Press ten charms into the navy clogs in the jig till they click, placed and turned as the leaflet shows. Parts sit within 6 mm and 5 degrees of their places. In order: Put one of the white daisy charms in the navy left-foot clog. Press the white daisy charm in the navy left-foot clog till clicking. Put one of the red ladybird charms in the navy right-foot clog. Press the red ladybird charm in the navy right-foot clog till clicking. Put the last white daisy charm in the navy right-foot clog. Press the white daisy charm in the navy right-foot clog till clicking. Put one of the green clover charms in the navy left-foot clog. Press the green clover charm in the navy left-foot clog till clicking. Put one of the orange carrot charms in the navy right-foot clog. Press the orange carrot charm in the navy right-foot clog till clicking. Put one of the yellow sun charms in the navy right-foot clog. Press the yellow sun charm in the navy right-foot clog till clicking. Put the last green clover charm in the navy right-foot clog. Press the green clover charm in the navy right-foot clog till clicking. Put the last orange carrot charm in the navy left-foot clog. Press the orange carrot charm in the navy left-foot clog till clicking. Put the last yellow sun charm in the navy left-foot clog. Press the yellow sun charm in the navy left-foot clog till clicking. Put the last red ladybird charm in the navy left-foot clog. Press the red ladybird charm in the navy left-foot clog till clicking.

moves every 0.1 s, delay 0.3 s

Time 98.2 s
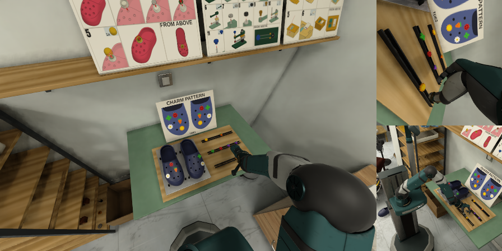C550 R579681339547586519464499593021t515522625i515571625m507543574e557557259 E570550

R500507499500500500500
R500504499
hold
hold
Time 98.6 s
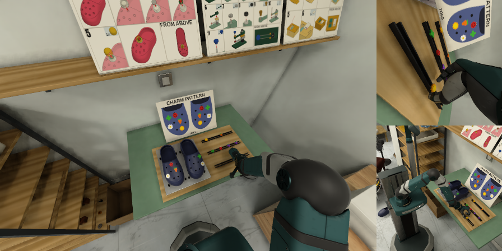C550 R578689339547586519464498593021t515522625i515571625m507543574e558563264 E570550

hold
R500500500
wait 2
R502500501
R503500501
hold
R501500500
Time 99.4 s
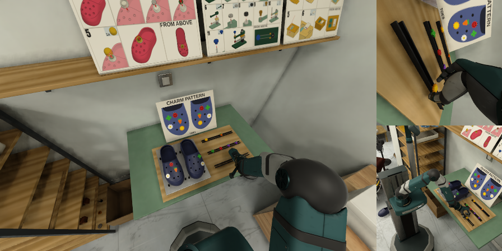C550 R578689339547586519464498593021t515522625i515571625m507543574e558564264 E570550

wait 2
Rt500507500i500495500
hold
Rt500507500i500495500
Rt500506500i500495500
